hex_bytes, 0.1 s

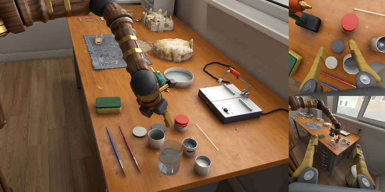R -226 289 203, 51 7 86, 86 8 -51, 100. L 81 543 670, 29 87 39, 80 0 -60, 65. Camera 608, 3 57 82, 100 -6 0

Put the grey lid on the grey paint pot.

8008008008008008000008008008008008008005A3
